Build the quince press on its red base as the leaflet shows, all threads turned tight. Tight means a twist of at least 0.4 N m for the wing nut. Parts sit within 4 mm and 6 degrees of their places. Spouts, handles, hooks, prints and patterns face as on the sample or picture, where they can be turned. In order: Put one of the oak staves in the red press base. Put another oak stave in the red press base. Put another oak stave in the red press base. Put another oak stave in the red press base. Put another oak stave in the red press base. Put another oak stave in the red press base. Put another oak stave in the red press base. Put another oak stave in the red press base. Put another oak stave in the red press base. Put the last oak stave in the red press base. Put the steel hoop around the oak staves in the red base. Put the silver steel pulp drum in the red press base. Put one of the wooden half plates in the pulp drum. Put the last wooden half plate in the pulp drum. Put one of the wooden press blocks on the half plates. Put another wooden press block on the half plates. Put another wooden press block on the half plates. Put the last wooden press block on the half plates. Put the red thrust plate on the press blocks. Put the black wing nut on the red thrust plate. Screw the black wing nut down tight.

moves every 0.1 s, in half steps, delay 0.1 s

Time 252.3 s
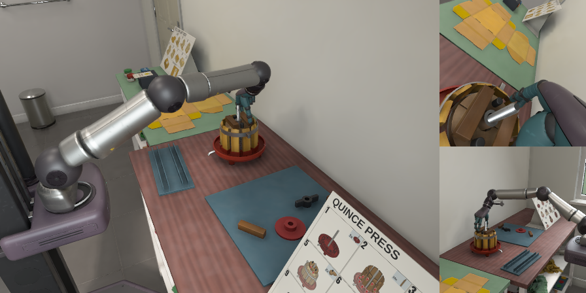C531 R515638536505600505468497595083t515496625i523595627m506593626r490542556l478542551e456579452

R512452435501554492500t500497500i500505499m500511500l501498503
R521484402501570490500t500496499i500507498r500498506l501497504
R526510383499574490500i500506498r500499504l501499505
R525524377499574492500
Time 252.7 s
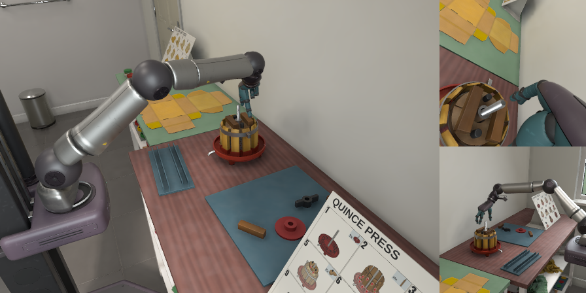C531 R517629527510599503494497600092t515493624i523598627m506602626r490541559l479540554e449564443

R525532377497572492500i500505499r500500502l500500503
R521534376497570490500r500500502
R517534376495570490500r500500502l500500502
R511536377493572493500r500500502
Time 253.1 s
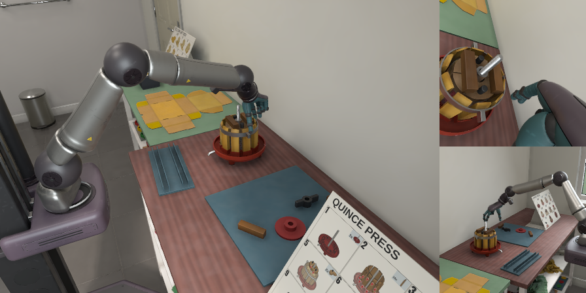C531 R522634506515599497537498593096t515491624i523601626m506603626r490540563l478539558e438552435

R505536377493572493500r500500502
R501536377491572493500r500500502
R495534378492572495500
R491534378490572495500
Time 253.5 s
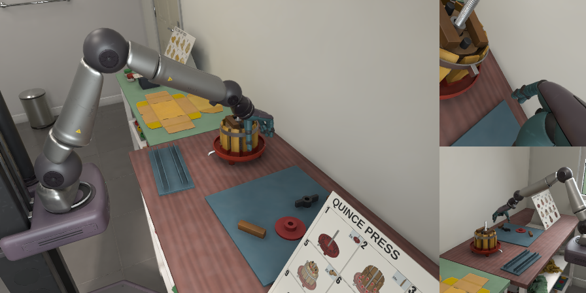C531 R523640484515598486572498569096t515491624i523603625m506603626r490540565l478539559e428545439

R485534379490572497500
R481534379490570497500
R477532380490570497500
R475532382488570499500
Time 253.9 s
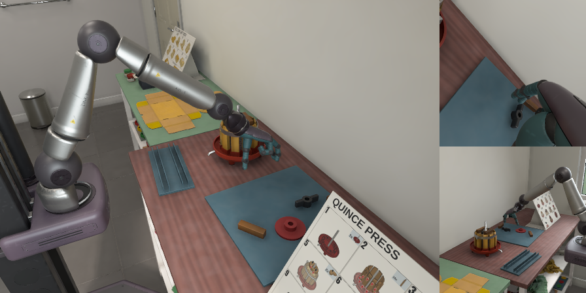C531 R521647463509597476594499533096t515491624i523603625m506603626r490540566l478539559e421544454

R474532386488568499500
R474534390488566501500
R475534394488564501500
R475536400490562503500
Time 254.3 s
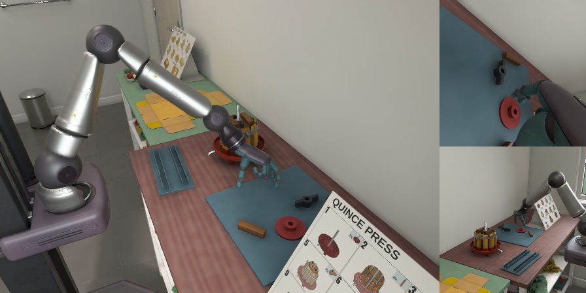C531 R516653443498595470600500493096t515491624i523603625m506603626r490540566l478539559e419551470

R478540408490560503500
R481540423492554503500
R487536443492544503500
R493526464496530502500
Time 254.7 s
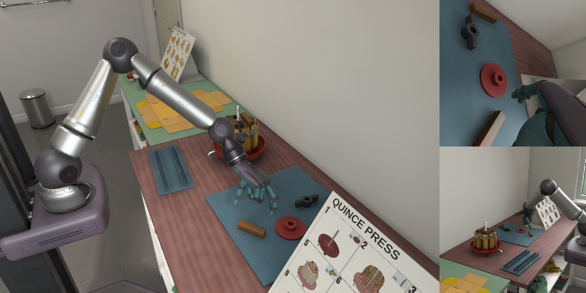C531 R512660427485594468591500458096t515491624i523603625m506603626r490540566l478539559e425562481

R496516482
hold
hold
hold
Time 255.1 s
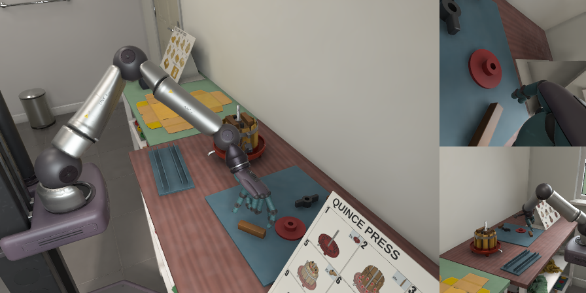C531 R511663422480593469584500446096t515491624i523603625m506603626r490540566l478539559e429567483

R498498498
hold
R498506498t500503501i500499500
R498522500t501508502i500497501m500498500r500500499l501500499
R498536500500498500500t500502501i500499501m500500499r500499500l501500500
R498546500t500505501i500498501m500498500r500500499l500500499
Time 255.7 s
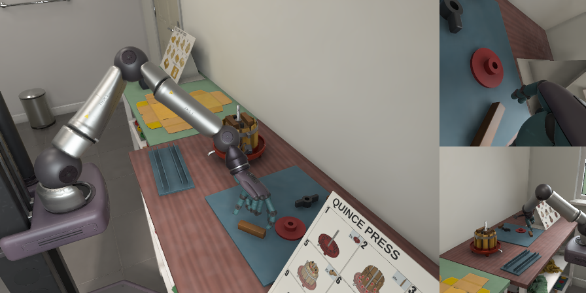C531 R511665423480593469584500446091t515496625i523601626m506602626r490540566l479539559e429568484

R498546498t500509501i500496501m500496500r500500497l500500497
R498542498t500511502i500495501m500495501
R498532498t500508501r500500497
Rt501506500i500496500m500497500r500500497l501501498
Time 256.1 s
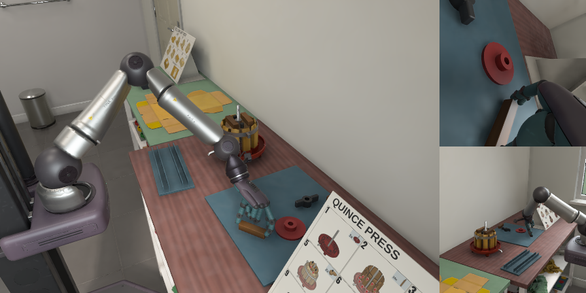C531 R511673423480593468585500447082t514502626i523599626m506598626r490540563l479540556e432572485

Ri500495501l501501498
Rr500500497l501501498
Rt501507500i500495501r500501497l500500498
Rt501508500i500493500m500496500l500500498
R498492498r500501498l500500498
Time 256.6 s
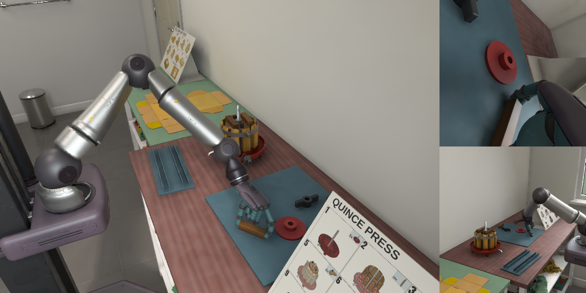C531 R511674423481593468585500447081t515502626i523598626m506598626r490541559l479541553e433574485

R498476500500498502500t501509500m500495500r500501498l500501498
R499454514500494500500t501511500i500494501m500495500
R497434538500486500500t501512500i500493501m500495500r499501499
R496428569500480500500
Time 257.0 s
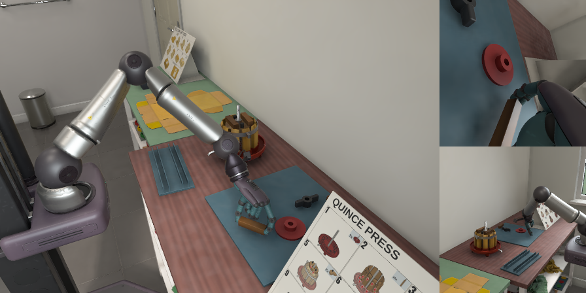C531 R511670424481593468586500449079t515502625i524597626m506597625r490542557l478541551e431571485

R494432595500476500500
R492440609500476500500
R492444617500474500500
R492446617500476500500
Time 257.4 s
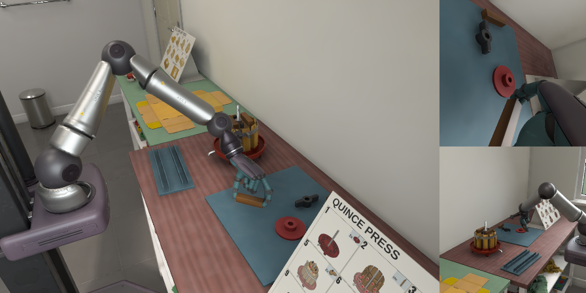C531 R510658440486593465592500461079t515502625i524596626m507597625r490542556l478542551e420564487

R492446617500476500500
R492446617500476502500
R492446617500476502500
R492446617500476500500e456488506
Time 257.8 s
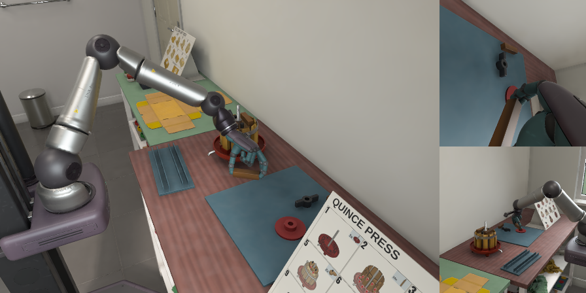C531 R509649461491593463597500475079t515502625i524596626m507597625r490542556l478542551e409560489

R492446617502476500500e460490506
R492446617502476500500
R492448617502474500500
R492448617500474500500
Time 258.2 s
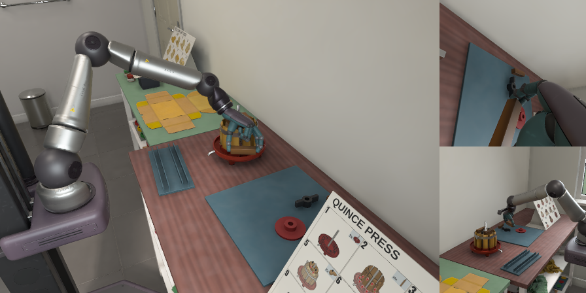C531 R508640481496593463599500489079t515502625i524596626m507597625r490542556l478542551e402558490

R492446615500476500500
R492446617500476500500
R492446617502476500500
R492446617500476500500
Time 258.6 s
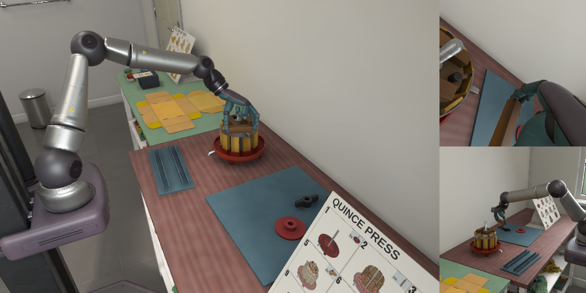C531 R508631502502593462600500504079t515502625i524596626m507597625r490542556l478542551e399557490

R492446615500476500500
R492446615500476500500
R492446615502476500500
R492462609502474500500
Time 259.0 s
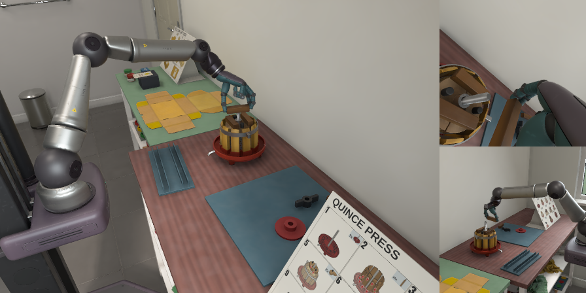C531 R507622523507592463598500519079t515502625i524596626m507597625r490542556l478542551e399558491

R493490599502472500500
R495524575500474500500
R496552543
R497562514
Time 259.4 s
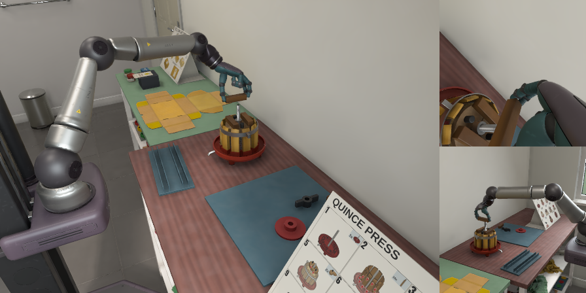C531 R506621539513593464594500534079t515502625i524596626m507597625r490542556l478542551e402562494

R498560502502498500500
R498542498
hold
hold
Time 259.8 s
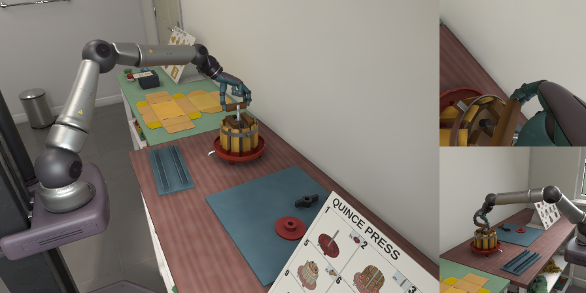C531 R506631540513593465594500535079t515502625i524596626m507597625r490542556l478542551e402565496

hold
R500498496
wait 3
R497506494
R497516492t502513501i499493501r500501499
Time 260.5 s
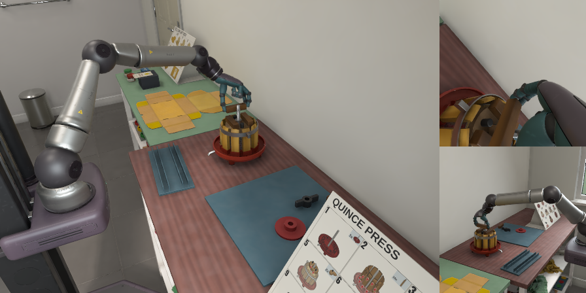C531 R506632540513593465594500535079t515502625i524596626m507597625r490542556l478542551e402565496

R497522492
R497522494
R498518496
R500516498
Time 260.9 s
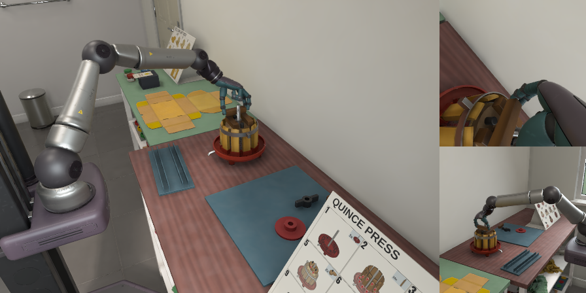C531 R506635540513593465594500535079t516502625i523596626m506597625r490543556l478542551e402565497

R500510496t500513500
hold
R500502496500502500500
hold
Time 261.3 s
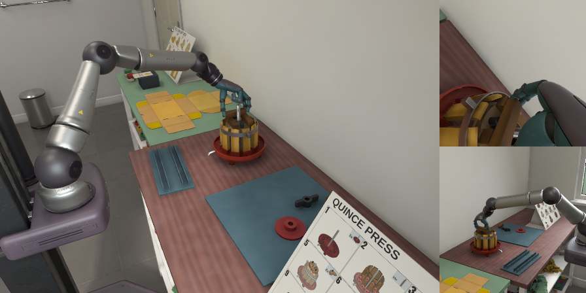C531 R505637540513593465594500535079t516502625i523596626m506596625r490543556l478542551e402566497

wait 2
R498500496t500506501i500496501m500498500
Rt501500500i500500501m500499500
R500498496t500498500i500502500m500502500
R500496496t500496500i500504500m500504500
Rm500504500
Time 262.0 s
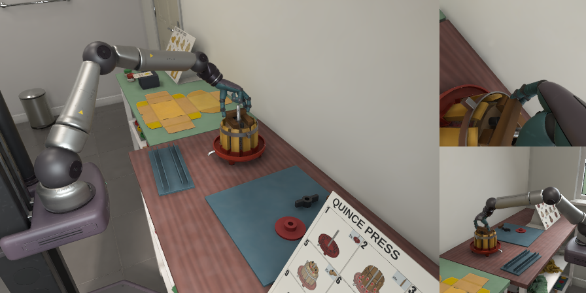C531 R505637540513593465594500534082t516500625i523598626m506597625r490543556l478542551e402566497

R498490496m500502500
R498476496e496498500
R500456496
R505430492502502500500t500497500i500498500r500500503l500500503
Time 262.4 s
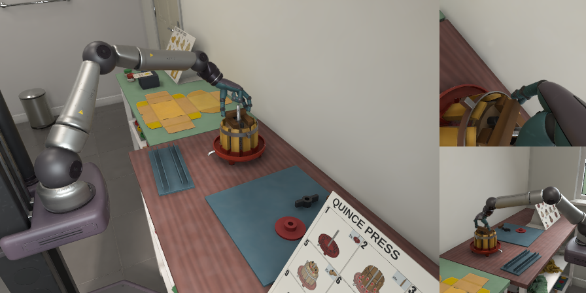C531 R506636539513593465594500534089t515497625i523601626m506601625r490543556l478542551e402566497

R516414478506508501500t500494499i500501499m500502500r500499504l500499503
R539434446512520503500i500502499r500498507l501498506
R561474416516532505500m500502500r500499504l500499504
R577510397520540504500r500501504l500500503
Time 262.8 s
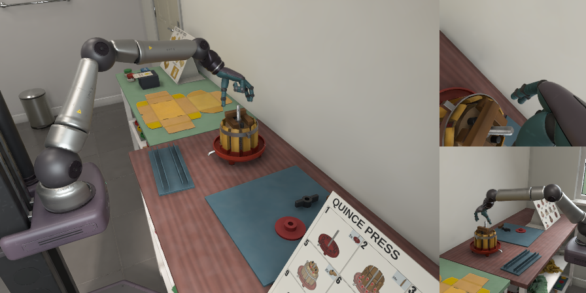C531 R508624537511594467595499530094t515492624i523602625m506602625r490541560l478540554e403562494

R583530390522544504500r500500502l500500502
R582536388524544502500r500500502
R580538388524544500500
R580538388524544500500r500499501l501500501
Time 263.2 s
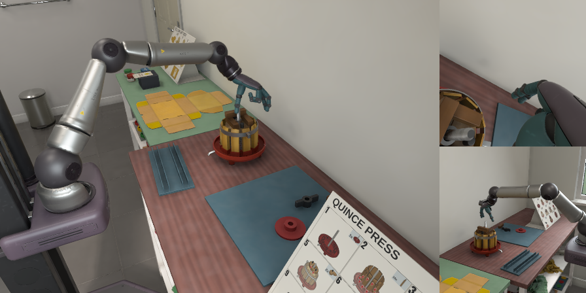C531 R522627519501597478600500506096t515491624i523603625m506603625r490541564l478540558e413563490

R581540388524544498500r500499501
R581540388524542496500l500499501
R579540389524542494500r500500501l500499501e563532480
R579540389523544492500
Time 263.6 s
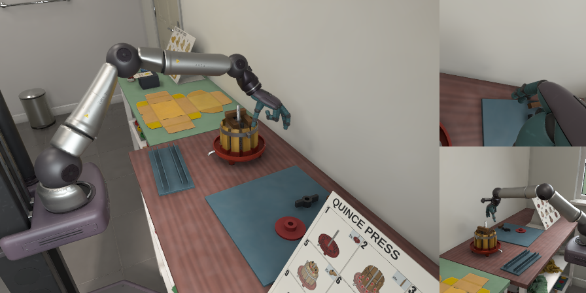C531 R536634501498600492598500480096t515491624i523603625m506603625r490540565l479540559e424566486

R579540389523544490500
R577540391521544488500
R575540391521542488500
R573540395519542488500
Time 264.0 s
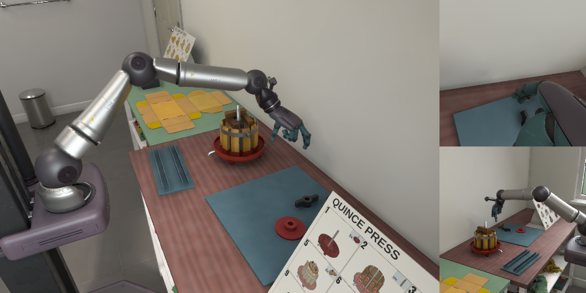C531 R550642483503600506589500455096t515491624i523603625m506603625r490540566l479539560e435573482

R571540397519540486500
R570540401517540484500
R568540404517538484500
R564540408515536485500
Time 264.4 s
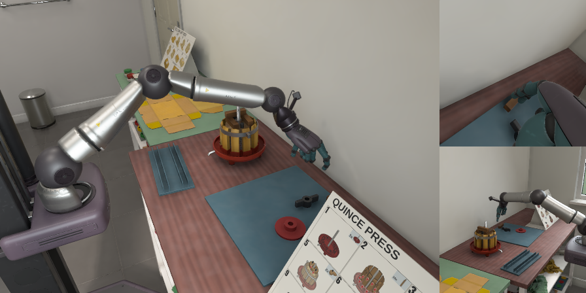C531 R563649466513598515576500435096t515491624i523603625m506603625r490540566l479539560e446581476

R560542410513536485500
R557544417511534485500
R552544425509530485500
R539542442507524489500
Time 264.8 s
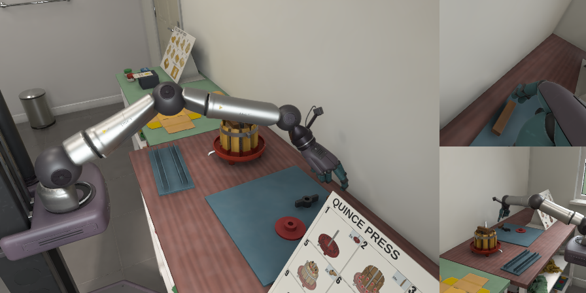C531 R574656451525595519560500420096t515491624i523603625m506603625r490540566l479539560e455592469

R525538462505516492500
R510524481
R503512492
hold
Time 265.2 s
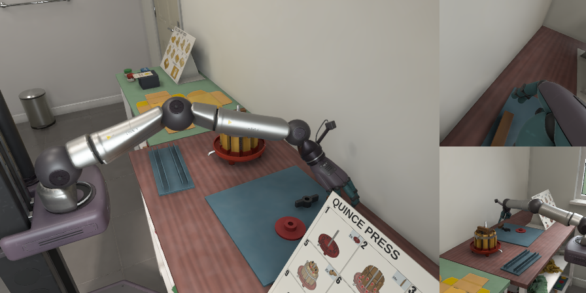C531 R580663443532593519550500414096t515491624i523603625m506603625r490540566l479539560e460600464

hold
hold
R498512502t500502501i500498501
R501528506t500507501i500496501m500497500r500500499l500500499
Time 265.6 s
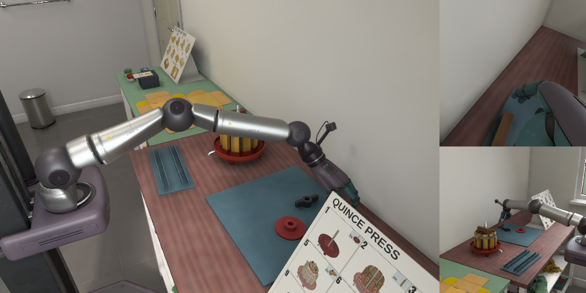C531 R581663443532593519550500414096t515491624i523603625m506603625r490540566l479539560e460600464

R501542508t500502500i500498500r500499500l501500500
R500546504t500504501i500498500m500498500r500500499l500500499
R498542502t500497500i500501500r500500501l501500500
R498536498
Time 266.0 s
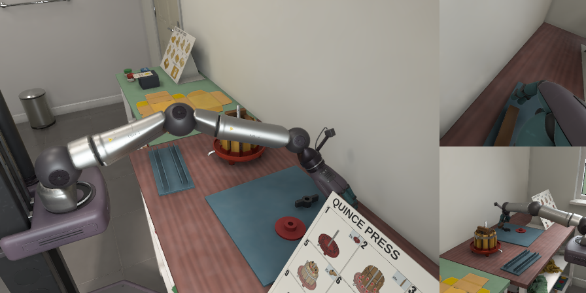C531 R581670444532593519550500414089t515496625i523599626m506600625r490540566l479539559e461604464

R498522498
hold
hold
Rt500503500i500496500m500495500
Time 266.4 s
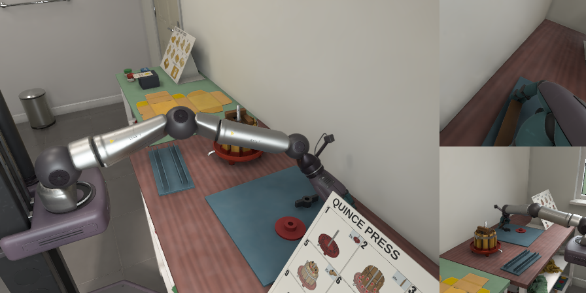C531 R581674444532593519550500414092t515493625i523600626m506600625r490540566l479539559e462607464

hold
R498498500t500503499m500495500
Rt500503499i500497499m500495500
Rt500504500m500495500
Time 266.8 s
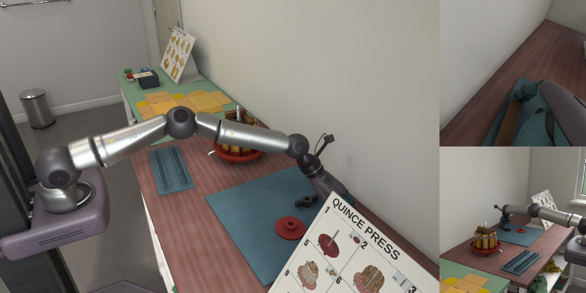C531 R581674444532593519550500414083t515497624i523596626m506595625r490540566l479539559e462607464

Rt499501500i500496500m500499500
Ri500494500m500501500
Rt500507501i500497501m500498500r500500499
Rt501513501i500496500m500495500r500500497l500501498
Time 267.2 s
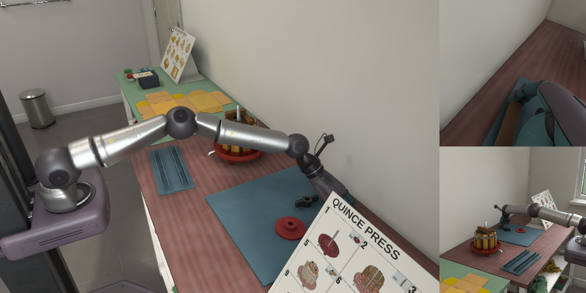C531 R581674444532593519550500414082t515496624i523592625m506594625r490540566l479539559e462607464

Rt501518501i500494501m500493500l500500497
R498496498t501516501r500500497
R498480498i499492501m500492500r500500497l501500497
R494462503t501514501r500500497
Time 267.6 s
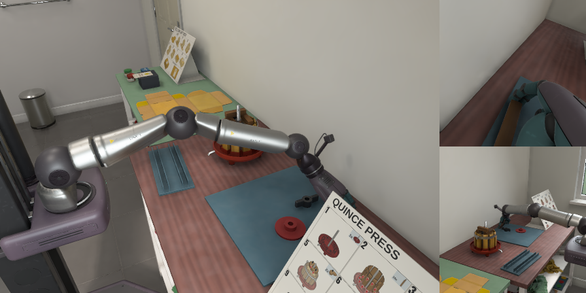C531 R581674444532593519550500414079t515500624i524594625m506594625r490540563l479539557e462607464

R483434516500492500500r500500497l501501498
R469418533500484500500r500500497l500500498
R453408554500472500500e452402542
R438414570500466500500t501515501r500501497l500500498
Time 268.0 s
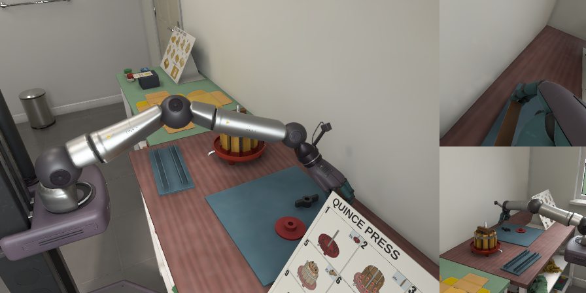C531 R578663447531593521555500416079t515499624i523593626m506593625r490540559l479540554e459599466

R429424579500460500500
R425434585500458500500
R423440587500456502500r499501499l500501499
R422446591500454502500
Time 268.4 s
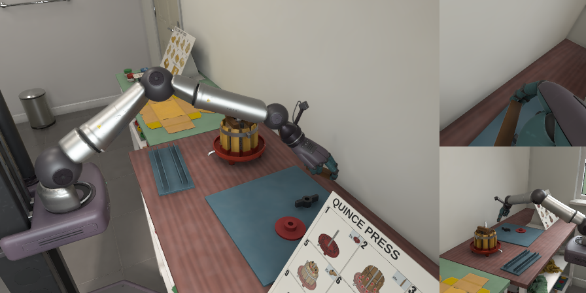C531 R566651461526593527573500432079t516499624i523593626m506593625r490541557l479540552e448580473

R420450591500452502500
R420452593500452500500r500501499l500501499
R420454593500452500500
R420454593500452500500
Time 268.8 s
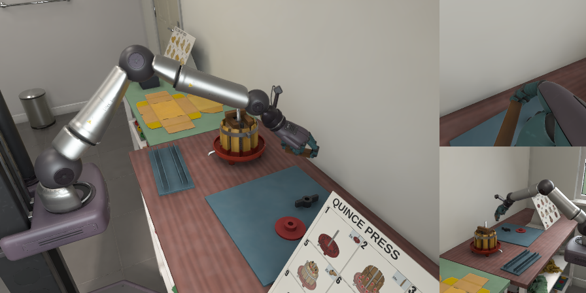C531 R552642478517593533589500454079t516499624i523593626m506593625r490542556l478541551e437564470

R420456593502454500500
R420456591502454500500
R422460591502454502500
R424462589500454502500
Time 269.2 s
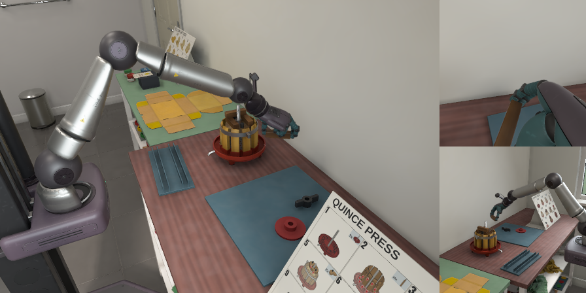C531 R538635494508593537598500481079t516499624i523593626m506593625r490542556l478541551e428553464

R425466587500456502500
R427468585500456500500
R427474583500458500500
R431478580502458500500
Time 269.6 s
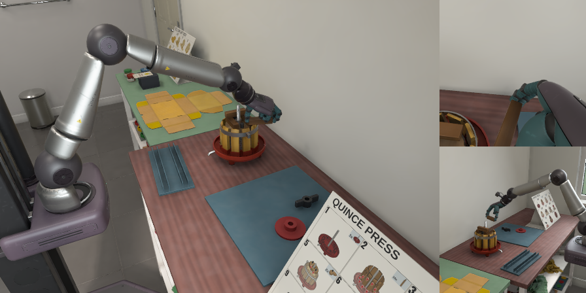C531 R525629510497593537600500507079t516499624i523593626m506593625r490542556l478541551e423547458

R433490578502460500500
R438500572502464500500
R453516554500472500500
R469524533500482502500
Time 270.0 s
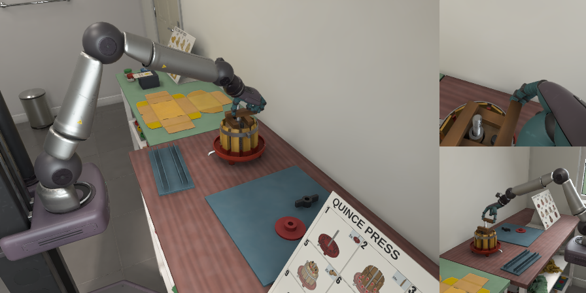C531 R514628523489593536595500530079t516499624i523593626m506593625r490542556l478541551e422546456

R485522515
hold
hold
hold
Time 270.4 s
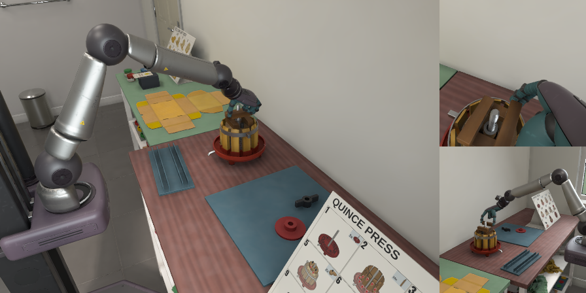C531 R511632527486593535594501535079t516499624i523593626m506593625r490542556l478541551e424547456

R500508496
R499516494500500498500
R499522494
R500522496
R500520496
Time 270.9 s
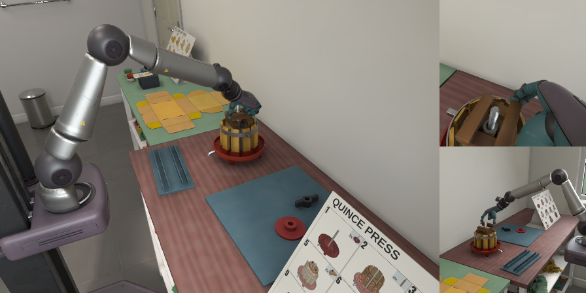C531 R511634526487593535594500535079t516499624i523593626m506593625r490542556l478541551e425547455

R500518498
hold
R498504498
hold
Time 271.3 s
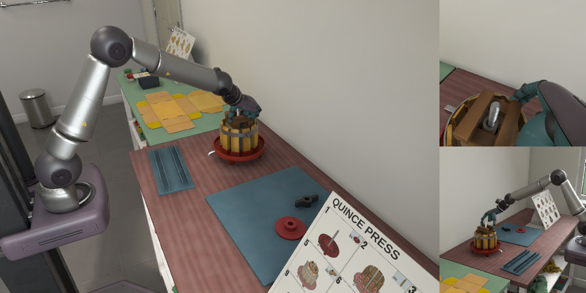C531 R511637526487593535594500535079t516499624i523593626m506593625r490542556l478541551e426548455

R498502498500498500500t499515501i500492501r500501500
hold
hold
hold
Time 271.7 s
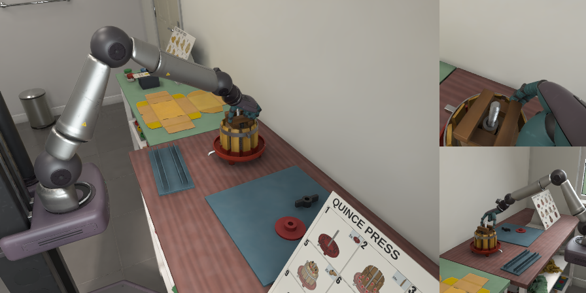C531 R511637526487593535593499536080t516498624i524593626m507593625r490543556l478541551e427548455

Rt500507501i500496500m500496500
R498500498t501500500i499500500m500499500
R498498498t500498500i500502500m500502500
Rt500496500i500504500m500504500
R498496498t499495500i500506500m500507500r500499502l500499501
R498492496t499497500i500504500m500505500r500500504l501498505
R498478496r500499503l500499504
R498462498498500500500r500498506l500499503
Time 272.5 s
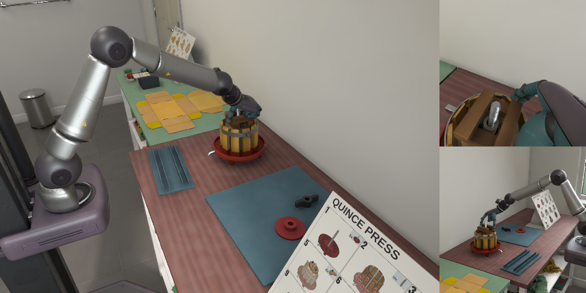C531 R511637526487593535593500536092t515493624i523600625m507600625r490542558l478540552e427548455

R499436506482500504500l500499504
R498422518464498505500r500500503l501499504
R493442537448496507500r500500502l501500504
R488478549440496507500r500500502e492552609
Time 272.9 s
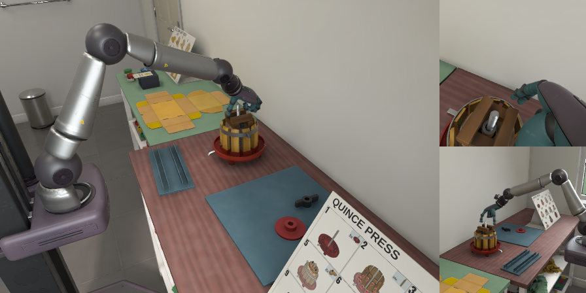C531 R511628527485595527593504536092t515493624i523600626m507600625r490540564l478539558e422547460

R490512541448496507500
R492526527462498503500
R497520508480498502500r500500501
hold
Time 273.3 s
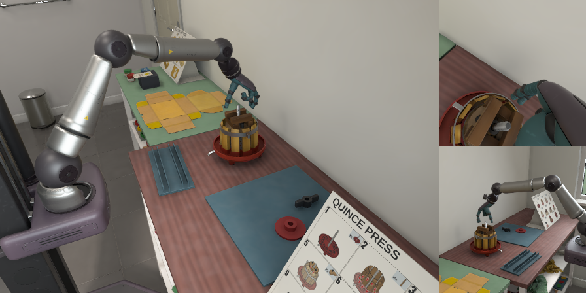C531 R510627533481598496592519535092t515493624i523600626m507600625r490540565l479539560e421555475

hold
hold
R498500498
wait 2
R500512496
